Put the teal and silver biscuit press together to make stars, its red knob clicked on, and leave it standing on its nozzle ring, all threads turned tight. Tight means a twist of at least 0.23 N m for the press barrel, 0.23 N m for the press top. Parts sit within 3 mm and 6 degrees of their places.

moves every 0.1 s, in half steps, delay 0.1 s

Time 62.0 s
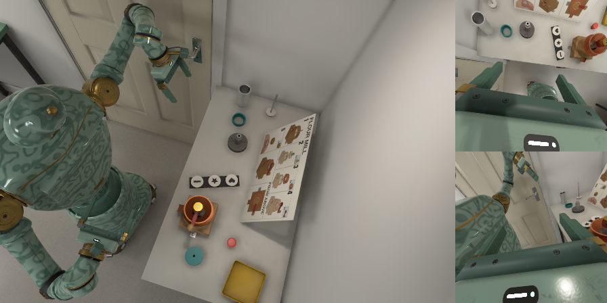C566 R430735308525507597595519474110e374790253 L474728410540590483464499407110e430714478

hold
R498494500e493490493 L498494500
R496482503e483470478 L496482503e478470505
R496468503500500498500e474448471 L496468503500500498500e467444506
R494454501e474434473 L496454503e464428505
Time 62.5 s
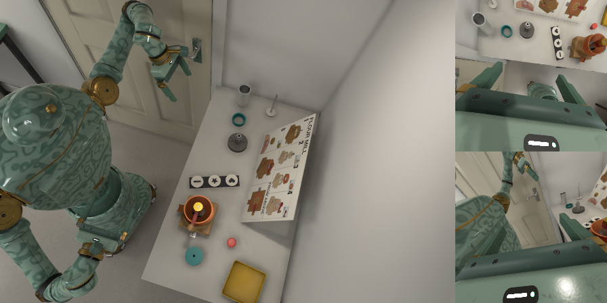C566 R430733308525507597595519475110e373787251 L474726410540590483464499407110e429711479

R496444501e479426477 L496444501e466420500
R500448500e483430482 L498446500e472426500
R500456500e484438488 L500454500e480438501
R500460500e485444492 L500460500e484444500
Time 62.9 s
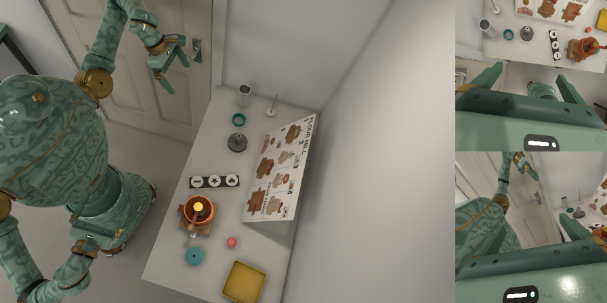C566 R430722309525507597595518475110e368773245 L474715410541590484464500407110e421695479

R500460500e487446494 L500460500e484444500
R500462500e487448496 L500462500e486448502
R498462500e487448496 L500462500e486446500
R500460500e487446496 L502460500e486444500
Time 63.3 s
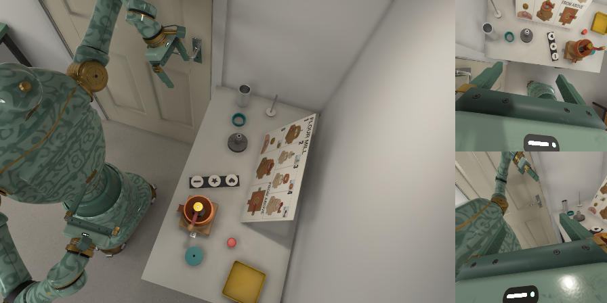C566 R430714309525507597595518474110e365761244 L474707410541590483463499407110e418683479

R500458500e487444494 L500458500e486440498
R502462498e487444494 L500462500e486442498
R502472498e483448496 L502470500e488446500
R502486500500500502500e483462496 L502484498e490460499
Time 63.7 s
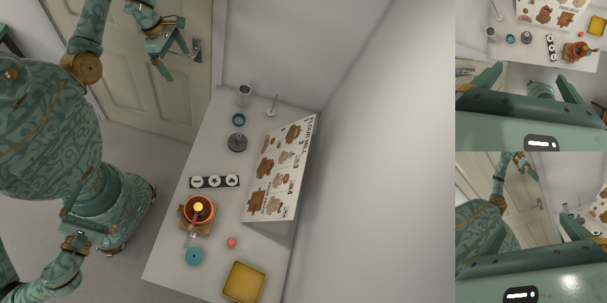C566 R430705308525506597595518474110e363749243 L474698410541590483463499407110e415670478

R500496500e491482495 Le494480499
hold
hold
hold
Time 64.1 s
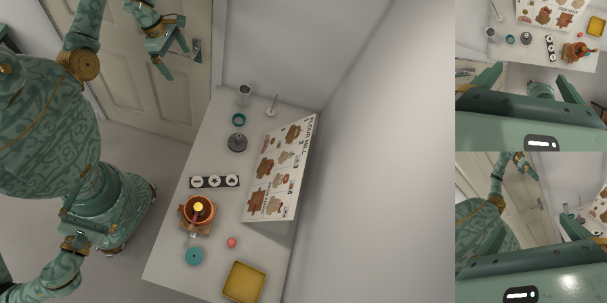C566 R431705308525507597595519474110e360744242 L474697410541590483463499407110e414665478

hold
B501499501
B505498503
B509496507
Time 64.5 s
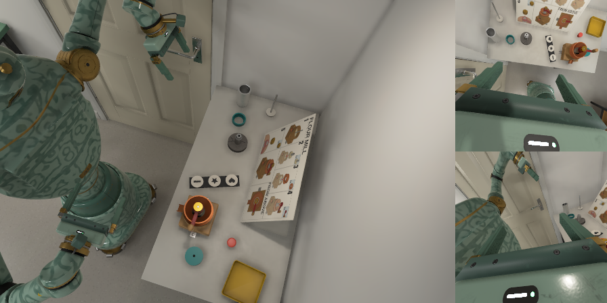C566 R431704308525507597595519475110e361744242 L474697410541590483464499407110e414665478

B514493510
B518491513
B522490516
B525488518
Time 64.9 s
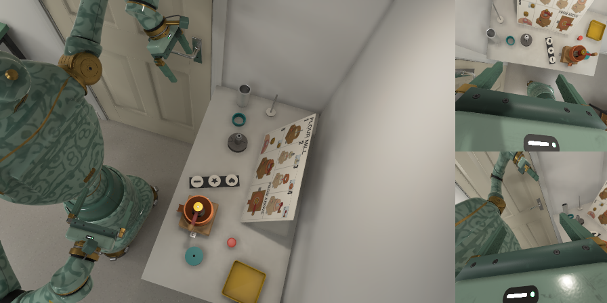C566 R437704305521507597596519478110e368744237 L477697408541590485467499406110e414665475

B528487519
B530486521
B531486522
B531486522
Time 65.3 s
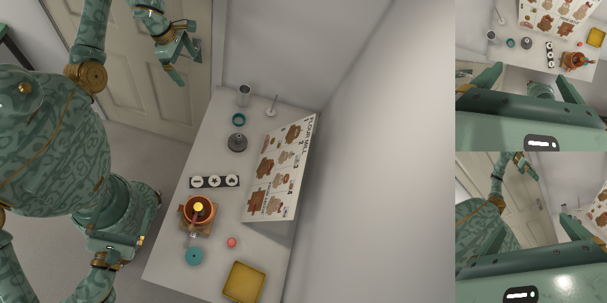C566 R449704299515507599597519484110e383744228 L483697404542590487472499404110e416665468

B530486522
B529486521
B527487519
B524489517
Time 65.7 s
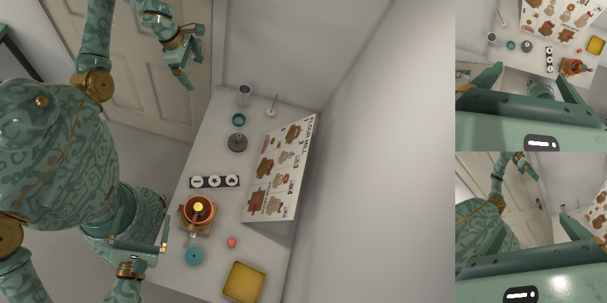C566 R462704294509507599598519490110e401744219 L489697401543590490478499402110e418665460

B521490515
B517492512
B513494509
B508496506
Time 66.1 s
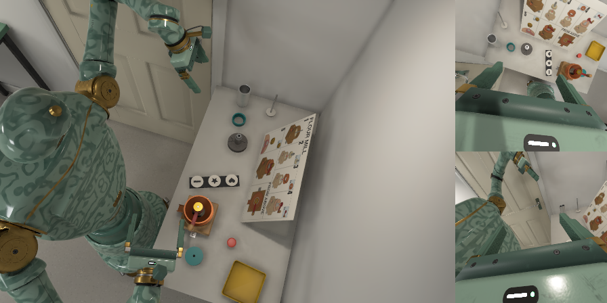C566 R470705291505507600598519494110e414744213 L493697400543590492482499402110e420665455

hold
hold
hold
hold
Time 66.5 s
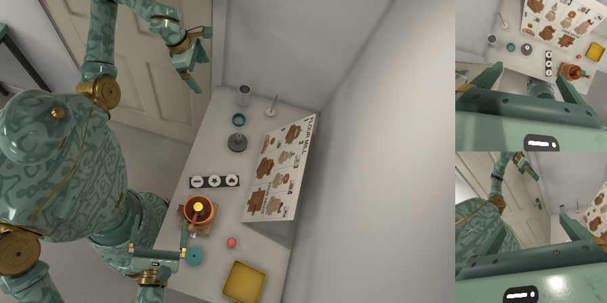C566 R471704291504507600598519495110e417744212 L493697400543590492483499401110e420665454

hold
hold
hold
hold
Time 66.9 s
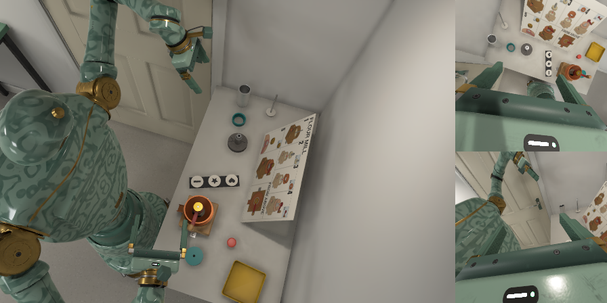C566 R471704291504507600598519494110e417744212 L493697399543590492483499401110e420665454

L504504501
L513516508498502500500
L526534517496502501500
L541556521494504499500e527548521
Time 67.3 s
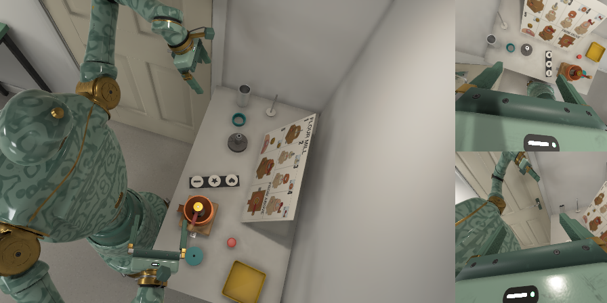C566 R471704291504507600598519494110e416744212 L495700401543590491482498402110e421666454

L551578521494508499500e537566523
L556600515496512501500e545580522
L557624503496514503500e555592517
L554644485498520502500e558596510
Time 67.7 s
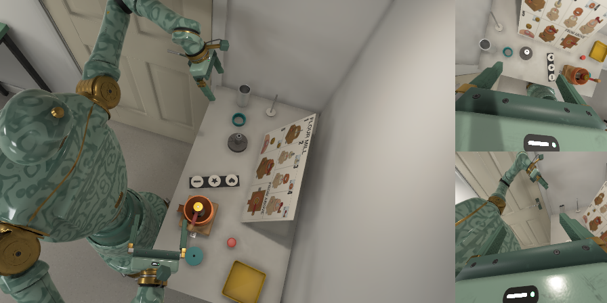C566 R471705291504507600598519494110e416744212 L506718404541590484476494403110e428679459

L545658462500526500500e561604502
L530666438502532500500
L515664413502540500500e566606477
L499656397504544497500e564598465
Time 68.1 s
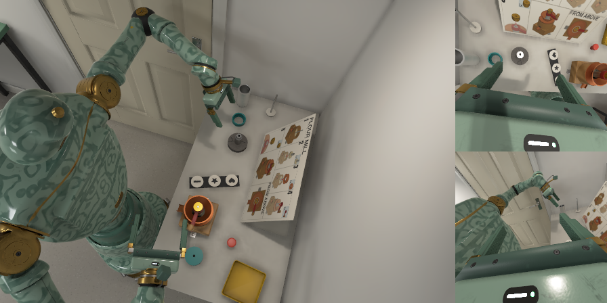C566 R471704291504507600598519494110e416744212 L515752394536590475456493411110e442701459

L483638385503546494500e559588458
L468622383503546494500e553578455
L461600390501544494500e544566454
L459578405501538492500e535552459
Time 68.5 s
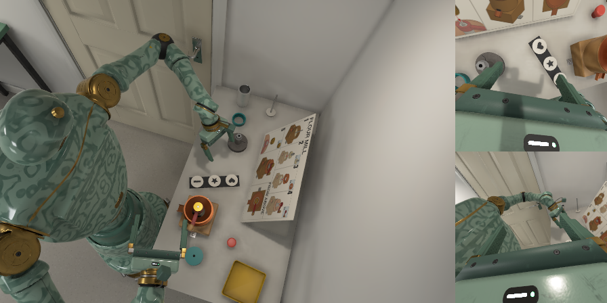C566 R471704291504507600598519494110e416744212 L511780370529590466429496430110e454721451

L462556424499530492500e526538466
L471536447499522496500e519524475
L484518472500512498500
hold
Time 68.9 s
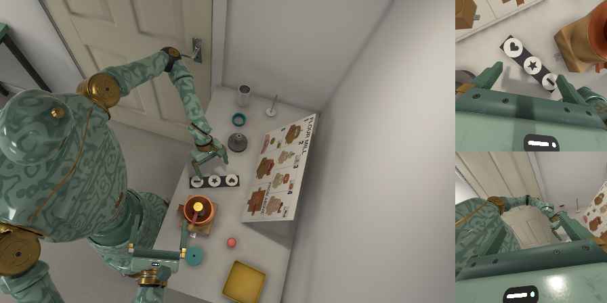C566 R471704291504507600598519494110e416744212 L504791355525589461416500446110e461730443

hold
hold
hold
L498510500500502500460
L498522500500502500460
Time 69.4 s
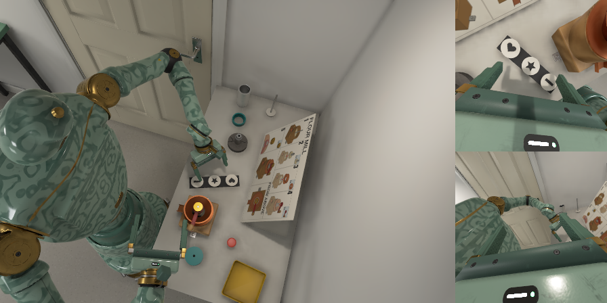C566 R471704291504507600598519494110e416744212 L504791355525588460416500446110e461730443

L500534498500500500464
L501542496
L501534496
L502518498
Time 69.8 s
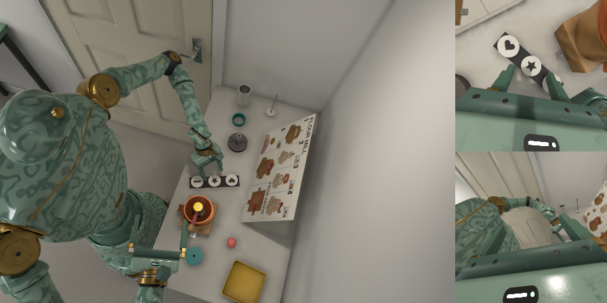C566 R471704291504507600598519494110e416744212 L504798354525588460415500447066e461733441

L500508498
hold
L500500500
hold
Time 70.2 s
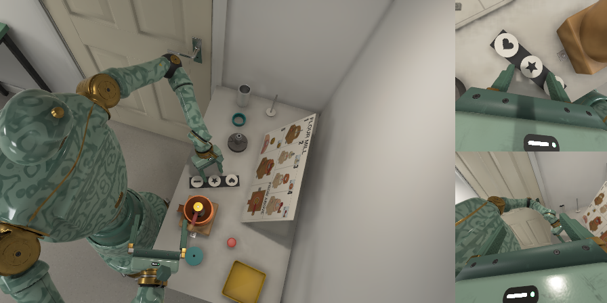C566 R471704291504507600598519494110e416744212 L504801354525588460415500447066e461735440

L500500500
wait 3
L503502494
L504510485
L506522485
L505532489
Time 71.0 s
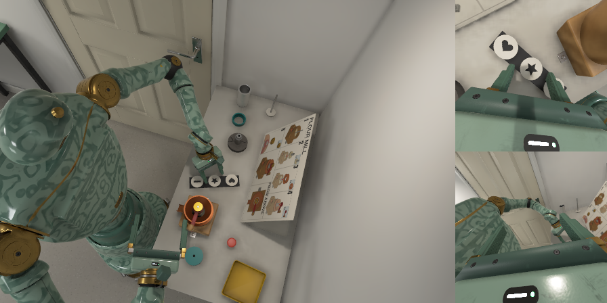C566 R471704291504507600598519494110e416744212 L505802352525588460415500447066e462736439

L503526494
L501516496
hold
hold
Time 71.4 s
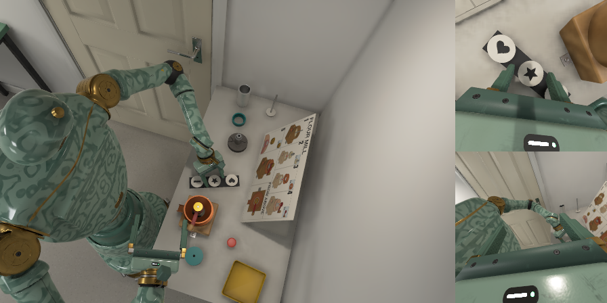C566 R471704291504507600598519494110e416744212 L506808350525588460415500447066e462739436

hold
hold
L500500500500502500479
hold
L500500500
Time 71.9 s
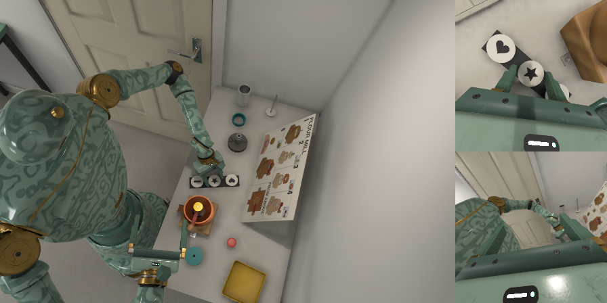C566 R471704291504507600598519494110e416744212 L506808350524588460415500447050e462740436

L498500500
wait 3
L500484500
L497468506500496502500
L487462536501480510500
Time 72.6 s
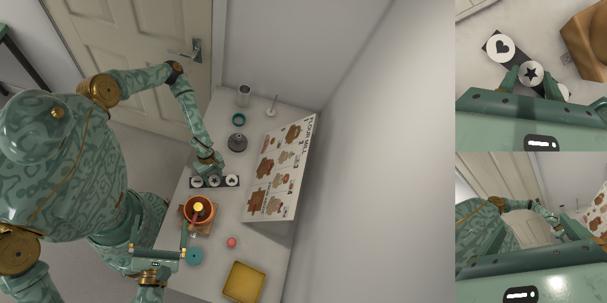C566 R471704291504507600598519494110e416744212 L506807350524588460415500447050e462739436

L475462568501464520500
L472470591502452528500
L475480604504446532500
L490488608506442531500
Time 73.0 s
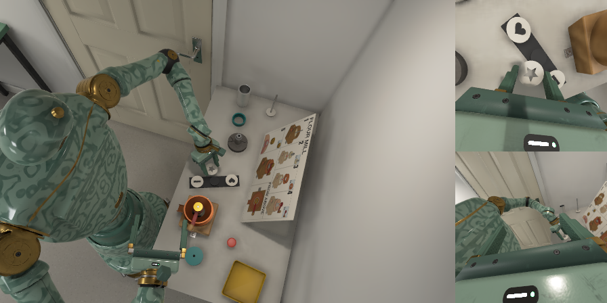C566 R471704291504507600598519494110e416744212 L502799363521592466430490429050e457731445

L503494611508440529500
L515496611507440525500
L523498610509440523500
L532500607511440523500
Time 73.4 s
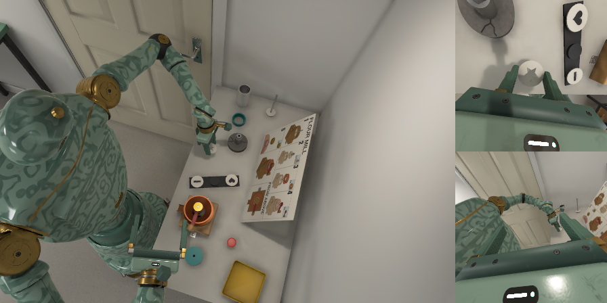C566 R471704291504507600598519494110e416744212 L502798386513597478470483406050e451722452

L542498603513440520500
L553498594513440519500
L562498585514440514500
L562502569516448512500
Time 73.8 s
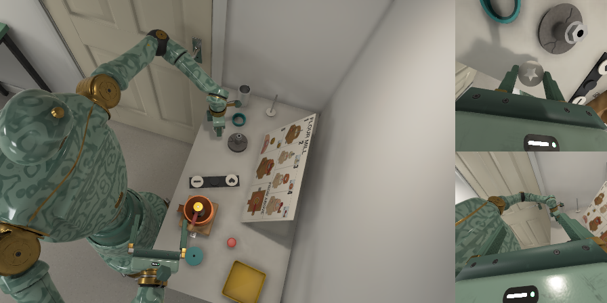C566 R471704291504507600598519494110e416744212 L511798408504599490516489402050e451720453

L553504551513458508500
L534510530509474505500
L516514512
L504512503502498500500
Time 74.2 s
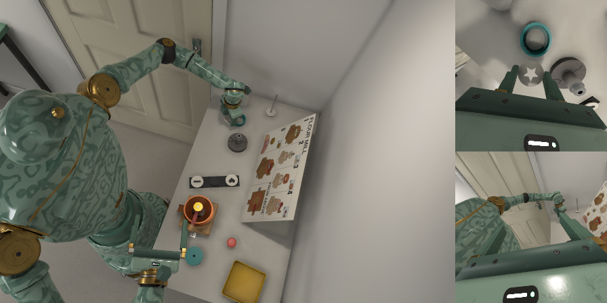C566 R471704291504507600598519494110e416744212 L522800420498600498546499411050e458724448

hold
L500502500
hold
hold
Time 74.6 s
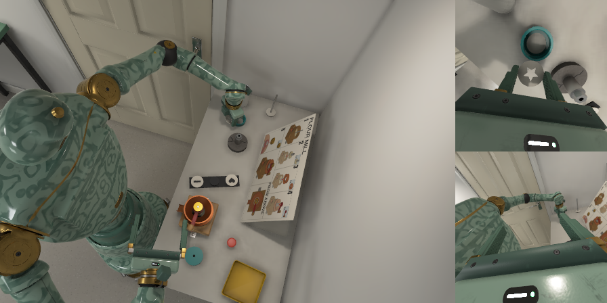C566 R471704291504507600598519494110e416744212 L522801420498600499547500412050e458725447

hold
L513502506
L528506514
L541510523
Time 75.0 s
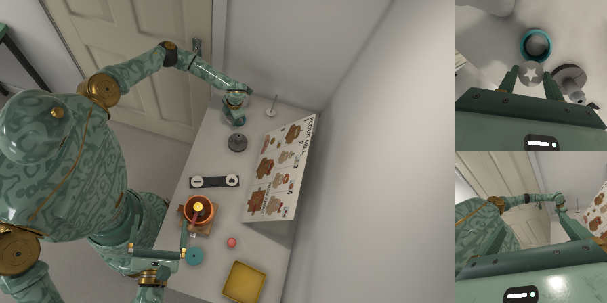C566 R471704291504507600598519494110e416744212 L524802421498600499547500412050e459726446

L546514526
L535516520502500498500
L520518512
L511512509
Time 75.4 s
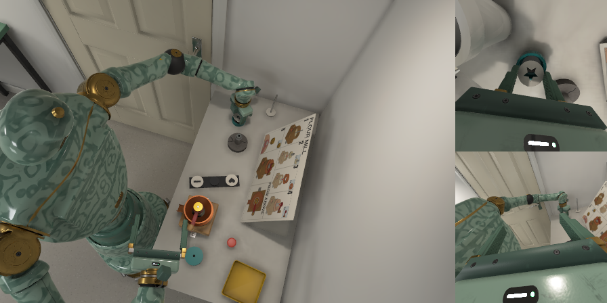C566 R471704291504507600598519494110e416744212 L532805425498600499547500412050e465729440

L509504505
L506500503
L502500502500500500512
hold
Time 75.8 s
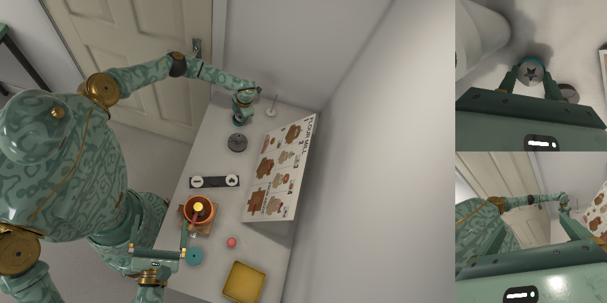C566 R471704291504507600598519494110e416744212 L534807426498600499547500412050e466730438

hold
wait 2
L498496500
hold
hold
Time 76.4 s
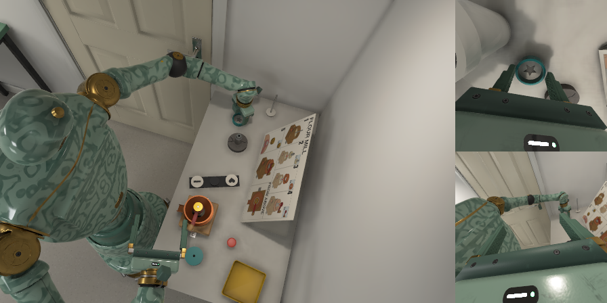C566 R471704291504507600598519494110e416744212 L534806426498600499547500412062e466730438

L500498500
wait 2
L498482500
L498462500500494500500
L500436502500462500500
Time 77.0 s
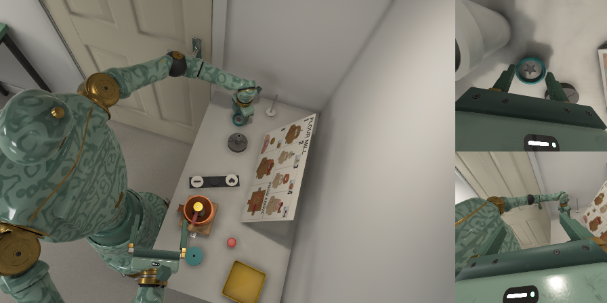C566 R471704291504507600598519494110e416744212 L534805426498600499547500412062e466729439

L500420502500428500520
L501412506502406500500
L499416508502398500500
L500420512500394500500
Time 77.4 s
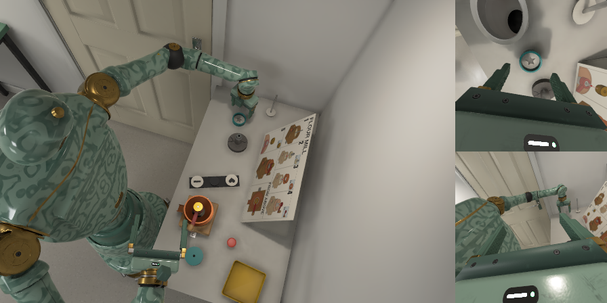C566 R471704291504507600598519494110e416744212 L534789427499600499581500441082e464723443

L502428518500394500500
L504442532502394500500
L506458546502394500500
L508476563500394500500
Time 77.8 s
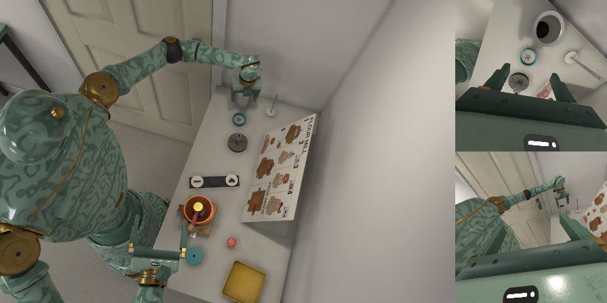C566 R471704291504507600598519494110e416744212 L535774431500600500599500516082e463718445

L508492574500396500500
L507508568502412500500
L507522554502432498500
L504526530502462498500
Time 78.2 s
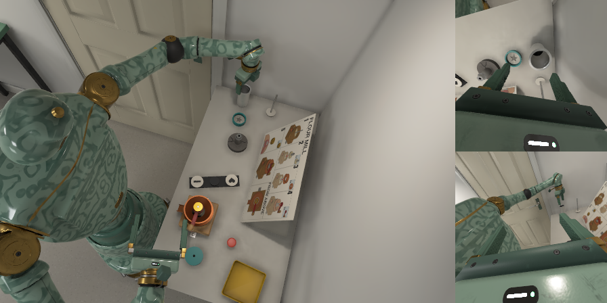C566 R471704291504507600598519494110e416744212 L537772446499600499562501579082e464718444

L501524510
L498514500500498500500
L498506500500500500500
L500502500
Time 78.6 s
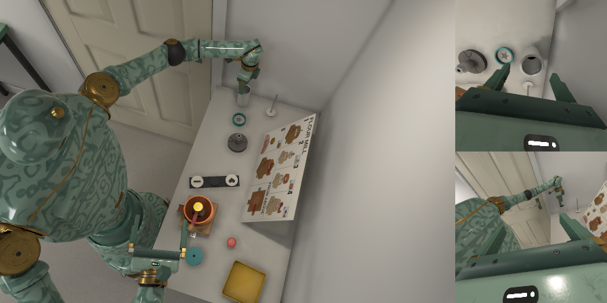C566 R471704291504507600598519494110e416744212 L538777449500600500547500588082e465720443

hold
hold
hold
hold
L498512502
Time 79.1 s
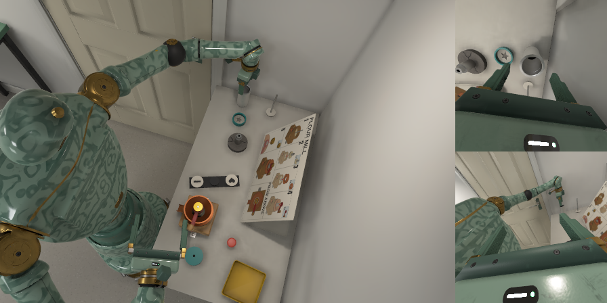C566 R471704291504507600598519494110e416744212 L538777449500600500547500588082e465720443

L500526502
L500542502
L500548502
L500540500
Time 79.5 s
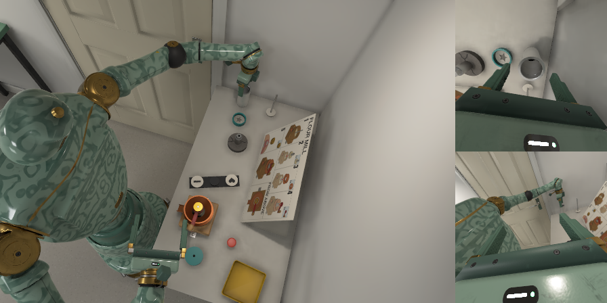C566 R471704291504507600598519494110e416744212 L538782450500600500547500588082e466722442

L500524500
L498510500
hold
hold
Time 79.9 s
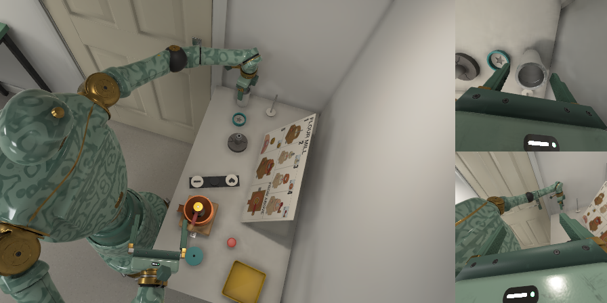C566 R471704291504507600598519494110e416744212 L538789450500600499547501588082e466725440

hold
hold
L500498500500500500460
L500500500500500500460
L500500500500500500460
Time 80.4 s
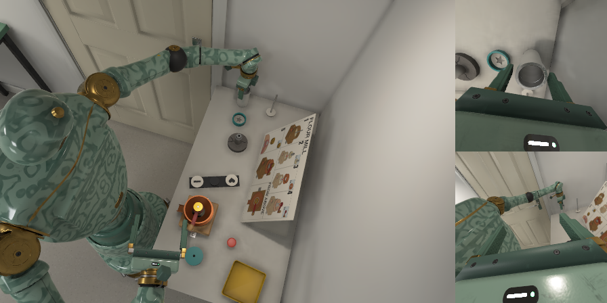C566 R471704291504507600598519494110e416744212 L538788450500600500547500588058e466725440

L498502500500500500490
L498502500502500500490
L498502500502500500490
L500502500500500500500
hold
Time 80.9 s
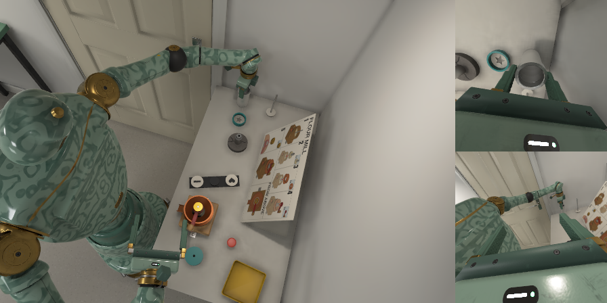C566 R471704291504507600598519494110e416744212 L538788450500600500547500588057e466725441

hold
hold
hold
L498488500
L499474496
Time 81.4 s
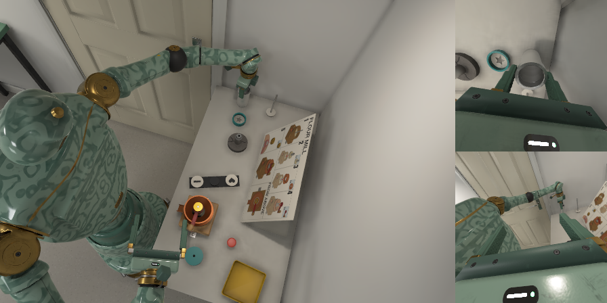C566 R471704291504507600598519494110e416744212 L538788450500600500547500588057e466725440

L502464471500490500500
L506460439500482500500
L509466418500476500500
L510476410498472500500
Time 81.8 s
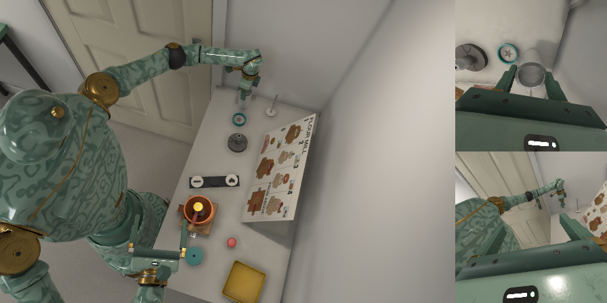C566 R471704291504507600598519494110e416744212 L539781441500600501539499592057e466723442

L509488418498474500500
L505494435500480500500
L503502461500488500500
L500510484
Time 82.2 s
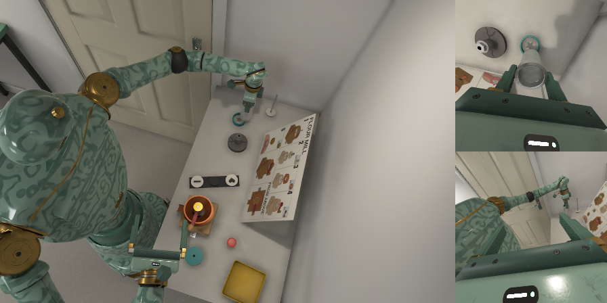C566 R471704291504507600598519494110e416744212 L540779425500600501522499597057e468724439

L499510496
hold
L500500500
hold
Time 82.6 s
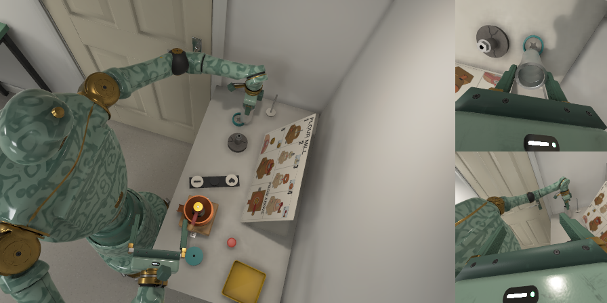C566 R471704291504507600598519494110e416744212 L540781424500600500521500598057e469726438

hold
hold
L490498501501500496500
L478500501503500492500
L466500502504500487500
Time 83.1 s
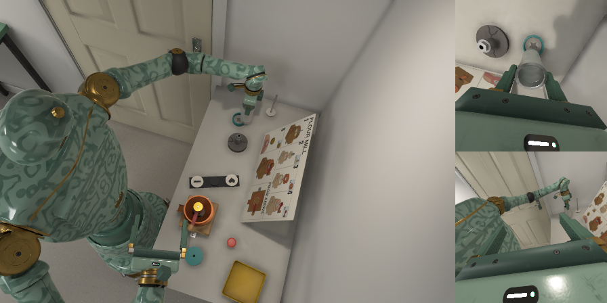C566 R472704291504507600598519494110e416744212 L540781424501600501521499598057e468726439

L458500502504500485500
L462498501502500488500
L472500500503500492500
L486506500501500496500
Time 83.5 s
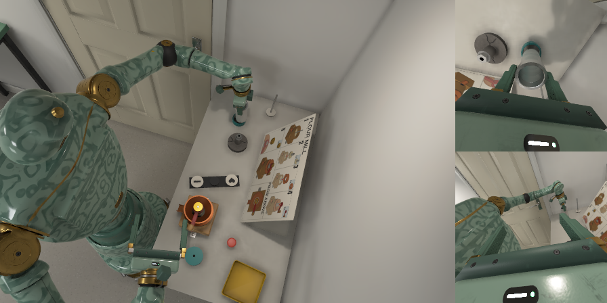C566 R471704291504507600598519494110e416744212 L532781425511599504521494598057e457725447

L494510499
L498508498
L496506499
hold
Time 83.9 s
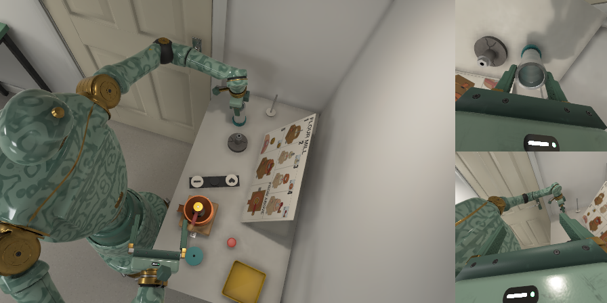C566 R471704291504507600598519494110e416744212 L530783425513599504521493598057e455725449

L498500500500500502500
L502502502499500506500
L506502503495500511500
L511504505496500513500
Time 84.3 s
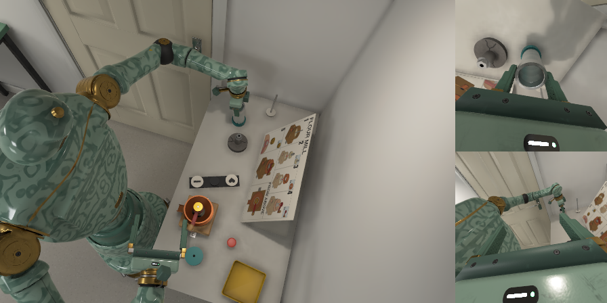C566 R471704291504507600598519494110e416744212 L530784425511599504521494598057e456725448

L511504505496500513500
L508504503497500510500
L506504501497500506500
hold
